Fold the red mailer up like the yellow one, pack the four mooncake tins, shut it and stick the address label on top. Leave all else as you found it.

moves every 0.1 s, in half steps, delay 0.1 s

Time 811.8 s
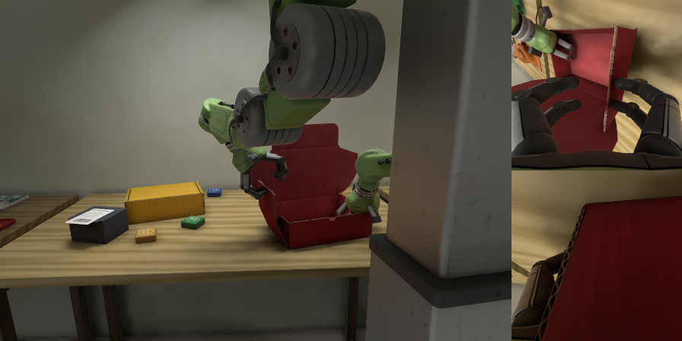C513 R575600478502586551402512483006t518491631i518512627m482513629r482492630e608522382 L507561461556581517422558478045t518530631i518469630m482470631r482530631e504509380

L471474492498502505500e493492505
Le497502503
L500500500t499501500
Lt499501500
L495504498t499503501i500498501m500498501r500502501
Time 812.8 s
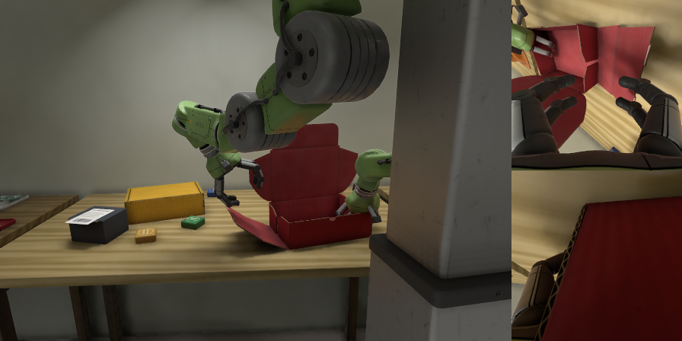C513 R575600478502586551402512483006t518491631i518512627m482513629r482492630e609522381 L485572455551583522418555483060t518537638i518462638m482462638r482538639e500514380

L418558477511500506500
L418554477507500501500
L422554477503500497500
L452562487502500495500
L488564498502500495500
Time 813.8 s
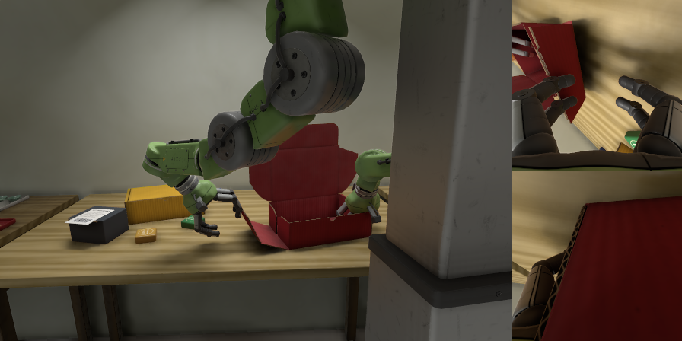C513 R575600478502586551402512483006t518491631i518512627m482513629r482492630e608522381 L483583455558576528424563488060t518538638i518461638m482462638r482538639e496519382

L575462522503502490500
L577466521503500490500
L578472523503500490500
L580482522504502490500
Rt500504498i500496500m500496499r500508495 L581492519503502490500
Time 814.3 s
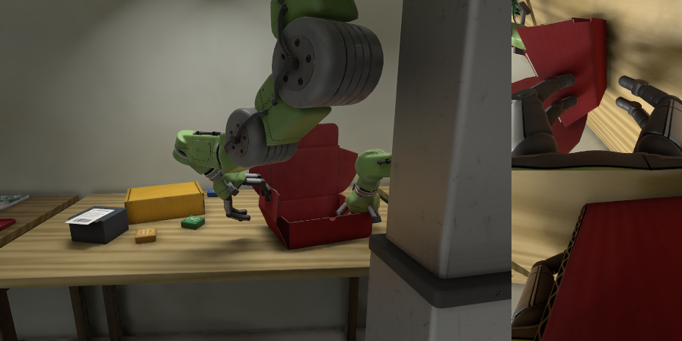C513 R575600478502586551402512483006t518491631i518512627m482513629r482492630e609522381 L505576461565570529429570490059t518538638i518463639m482462638r482538639e503518379

L579510514499500496500
L575524509498500505500
L555528504496498517500
L535526501494494528500
L519522499499494535500i500498501
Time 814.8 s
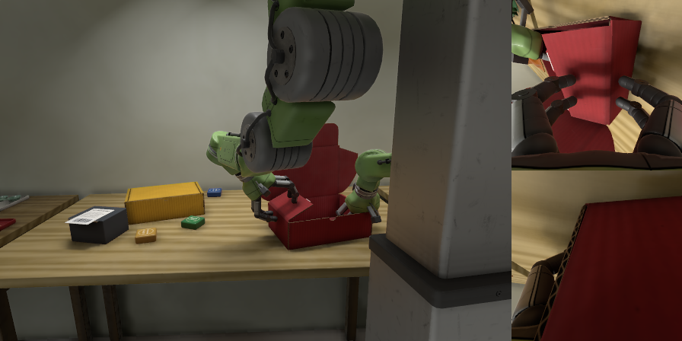C513 R575600478502586551402512483006t518490631i518512627m482513629r482492630e609522381 L518582463556578527422561486059t518538638i518463638m482462638r482538639e508520374

L513520495501494536500i500498501
L511520496505492535500i500498501
L509520496508492536500
L509520494511492534500
L509520494513492533500
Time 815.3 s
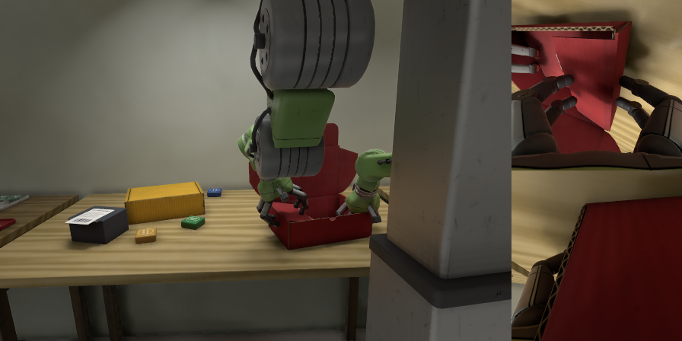C513 R575600478502586551402512483006t518491631i518512627m482513629r482492630e609522381 L521588462523591535407531483062t518538638i518460639m482462638r482538639e511521365

L507520495515492533500i500501500
L507518495516492528500
L505512496511494517500
Lt501500500i500502499
hold
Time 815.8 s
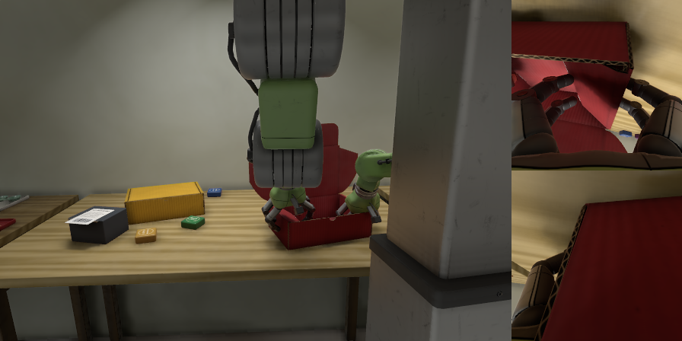C513 R575600478502586552402512483006t518491631i518512627m482513629r482492630e609522381 L521590461506589544403517480062t518538638i518460639m482462638r482539639e510522358

hold
L499508503505498507500i500502500m500505493
L497514503509498512500t499499500
L497514503506498510500i500501501m500505494
L497512503501496508500m500505497
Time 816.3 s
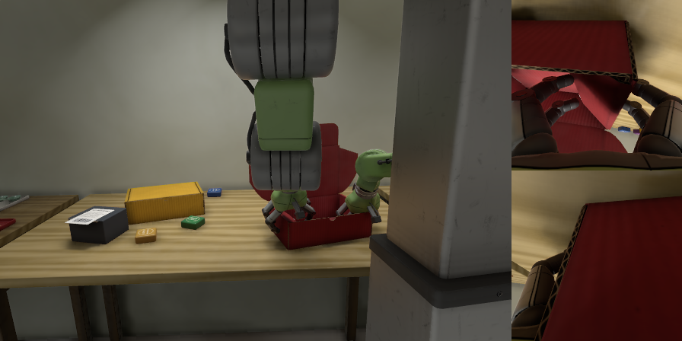C513 R575600478502586552402512483006t518491631i518512627m482514630r482492630e609522381 L521593462500588548403511479062t518538638i518460639m482467632r482539639e510523357

L495512504499496509500m500505499
L494514502499496509500
L494514502497496508500m500505499
L494512502497496508500m500505499
L496510500499496507500m500505499
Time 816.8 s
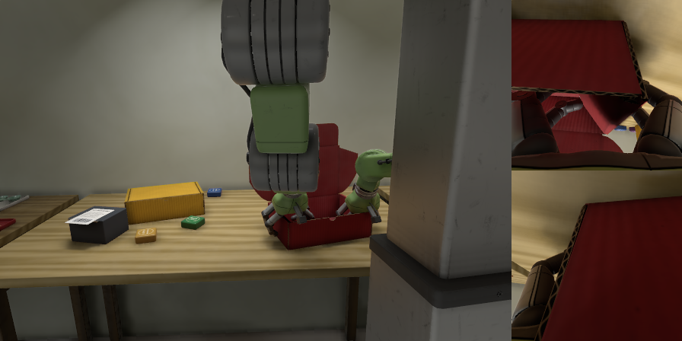C513 R575600478502586552402512483006t518491631i518512627m482514630r482492630e609522381 L519596462492588546403504476062t518538638i518460639m482474630r482539639e510524360

L496508500500496506500m500505500
L494506500500498504500m500505500
L494504500499498503500t500492497i500511498m500506498r500490498
L496504500498498505500t500493497i500509499m500505498r500491499
L496504500498498505500t500494497i500507498r500493498
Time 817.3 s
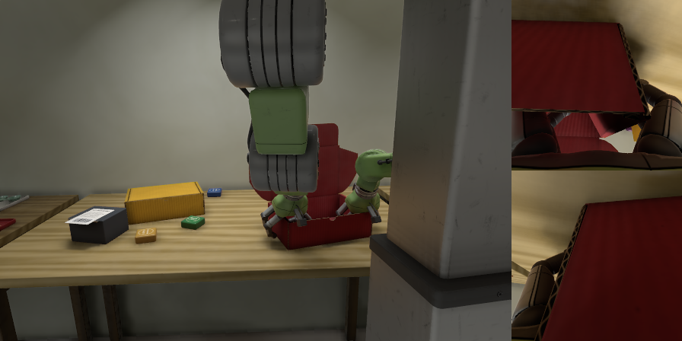C513 R575600478502586551402512483006t518491631i518512627m482514630r482492630e609522381 L518597462487588545404500473050t518532636i518466638m482478630r482532638e510524361

L494504500500498504500t500498498i500504498
L496502500499498503500m500503499
L495500498499498503500t500500498r500499498
L493500499500498504500t500499498i500502498m500504499
L494500500500498504500i500502497r500499497
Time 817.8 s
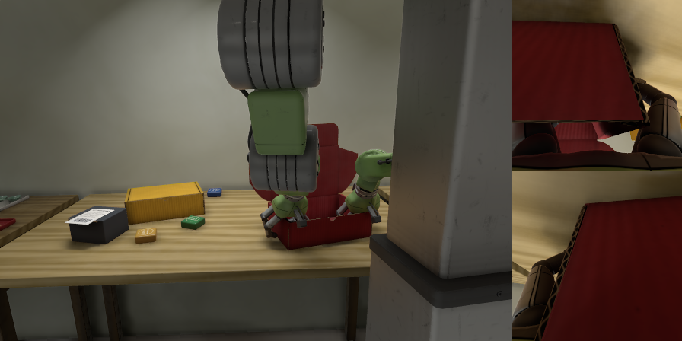C513 R575600478502586551402512483006t518491631i518512627m482514630r482492630e609522381 L516598462483588544404496472045t518530633i518470636m482479629r482529635e510524361

L496500500499496503500t500499498i500503497m500505499r500498498
L495500498499498503500t500498498i500503497m500506498r500497497
L495500498t500495496i500505494m500509497r500495494
L493498499500502496500t500492497i500509494m500514497r500491494
L490496497503504490500t500492497i500509495m500514496r500492495
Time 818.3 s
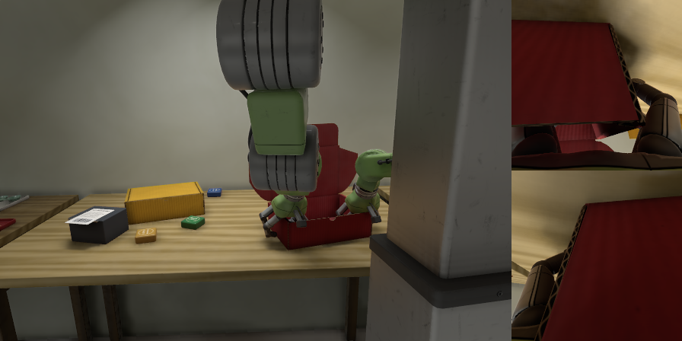C513 R575600478502586551402512483006t518491631i518513627m482514630r482492630e609522381 L515598462483588544404496471034t518525629i518475630m482481630r482523629e510524361

L492496497503508486500m500514495r500494498
L493498494505508485500i500507498m500514494
L494496496505508485500t500498500i500507497m500514493r500497499
L494496496504508483500i500507497m500515493r500497499
L495496498503508486500t500498499i500507496m500515492r500496498
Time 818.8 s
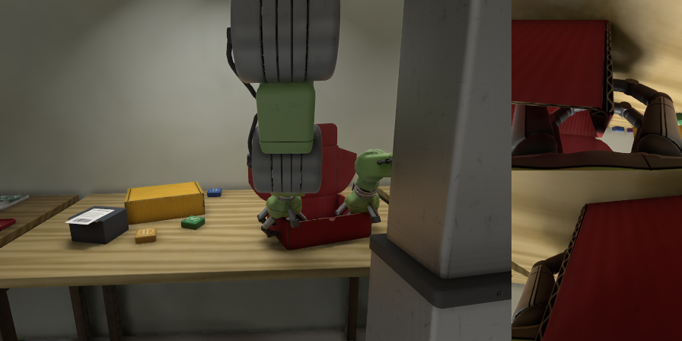C513 R575600478502586552402512483006t518491631i518513627m482515630r482492630e608522381 L515596461499588548403510478024t518519628i518479629m482484631r482518627e510524357

L495498498504508488500i500508496r500496498
L495498498t500498499i500508496m500515491r500495498
L495498498502502495500i500509496m500516491r500494498
Lt500498499i500510495m500517489r500493497
Lt500497499
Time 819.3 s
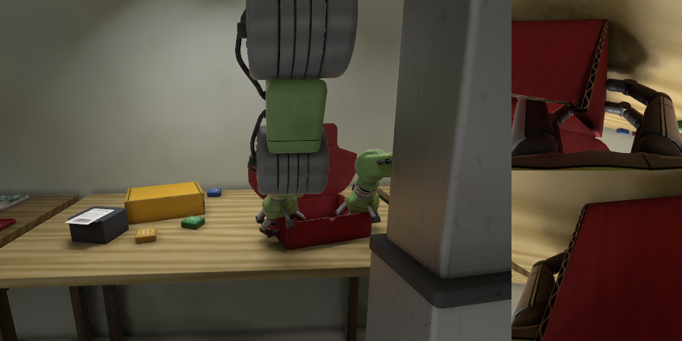C513 R575600478501586552402512483006t518491631i518513627m482515630r482492630e608522381 L516596461506586550403517482022t518518627i518480629m482485631r482518627e511524355

Li500511495m500518489r500492497
Lt500496499i500511494m500519488r500491496
Lt500496498i500512494m500519487r500490496
Lt500495498i500513493m500520486r500490495
Lr500489495
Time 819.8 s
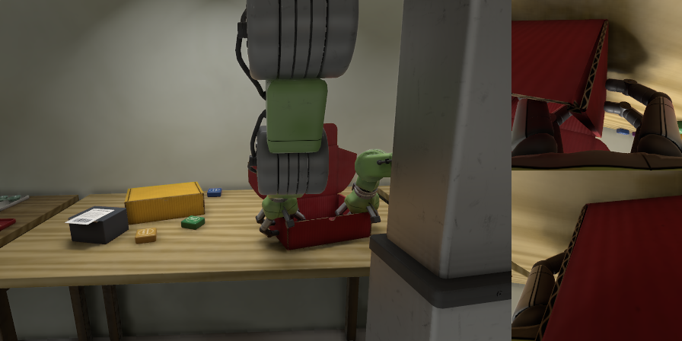C513 R575600478501586552402512483006t518491631i518513627m482515630r482492630e608522381 L515596461506586550403517482020t518517627i518481628m482486631r482517627e511524355

Lt500496499i500509495m500516490r500491496
L495500498498498505500t500499500i500502499m500505498r500497499
L495502498496494512500t500501500i500497501m500498501r500501500
Rt500504497i500495499m500495498r500506496 L497502497496492517500t500503500i500496501m500497501r500503500
L497504499496492517500t500504500i500496500m500497500r500504500
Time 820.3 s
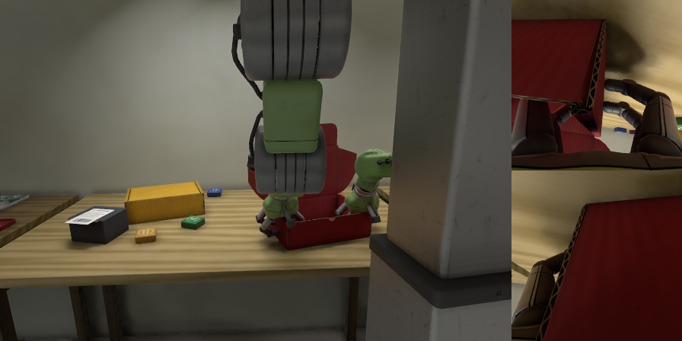C513 R575600478502586552402512483006t518491631i518513627m482515630r482492630e608522382 L515596461498588548403509478021t518517627i518481628m482485631r482517627e510524356

L498506501493492516500t500504500i500497500m500497500r500504500
L499504503495492515500t500502500i500498500r500501500
L501502502i500498500r500499500
L503500501499498503500
hold
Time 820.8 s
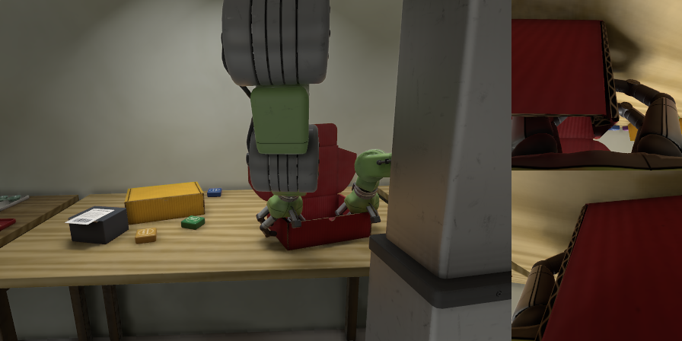C513 R575600478502586552402512483006t518491631i518513627m482514630r482492630e608522381 L514597461486588545404499473028t518521627i518477628m482482631r482519627e510524359

Li500501500
Lt500498503i500500502m500501499r500501504
L500496500t500496503i500502502r500499504
L500492500i500503502
Lt500496501i500504501r500496501
Lt500497500i500505500r500495500
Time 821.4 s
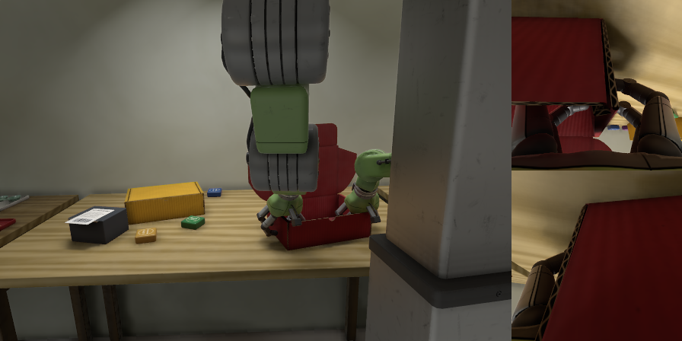C513 R575600478502586552402512483006t518491630i518513627m482514630r482492630e608522381 L514596461486588545404499473022t518517630i518478631m482482631r482518631e510524359

Lt500497500i500499500r500495500
Li500499500r500495500
L502498499501504493500t500498500r500495500
L502496499504508488500t500498500r500500499
L501496497505508485500t501497500r500501499
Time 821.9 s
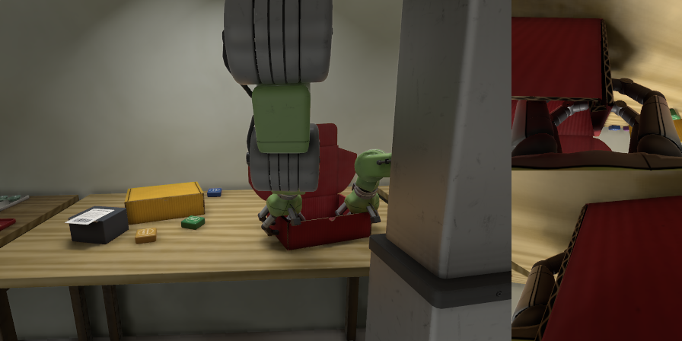C513 R575600478502586552402512483006t518491630i518513627m482514629r482492630e608522381 L514596461493588546403505476019t518513630i518478631m482482630r482513631e510523358

L501496497505508485500
L502496499505508485500t500502500i500501499r500499500
L502498499504506488500t500494495i500514493m500513493r500487493
L500498500503504492500t500486490i500526485m500524485r500476485
L500498500502504495500t500481486i500531479m500530478r500471477
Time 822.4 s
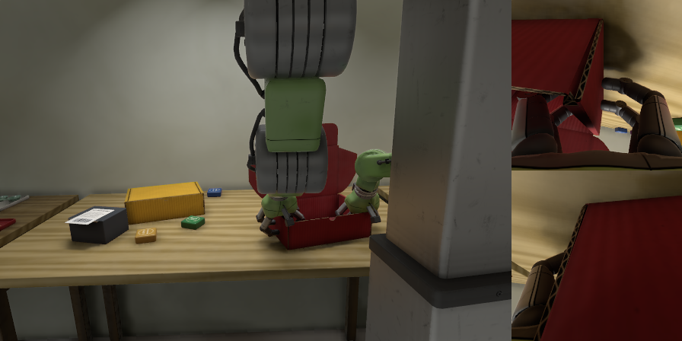C513 R575600478502586552402512483006t518491631i518513627m482514629r482492630e609522381 L514595461505587550403516482015t519512629i518481630m482484629r482512630e511523355

Li500528480m500528479
Lt500485489i500520488m500524484r500474480
hold
hold
L505506502500498504500t499487490i500518488m500522484r500476482
L504514505498494512500t499490493i500513492m500518489r500481487
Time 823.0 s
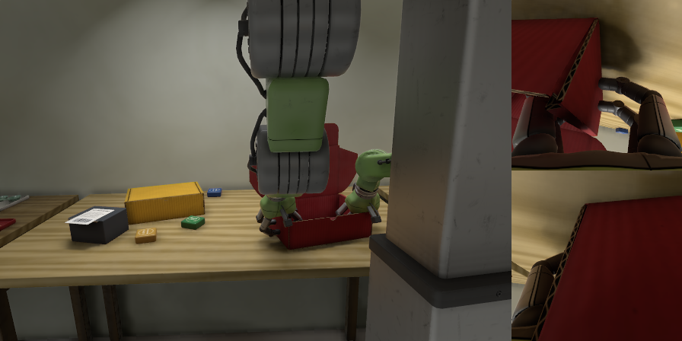C513 R575601478501586551402512483006t518491631i518513626m482514629r482492630e609522381 L514596461505587549403516482006t519509628i518487628m482488628r482509628e511524355

L504514505498490516500t500494496i500507496m500512493r500485491
L504518500496488521500t500496497i500504499m500509495r500488493
L504524499494488522500t500497498i500501501m500507497r500490494
L502528499496488521500t500498499i500499502m500505498r500492495
L502526499497490519500t500499500i500498502m500504499r500493497
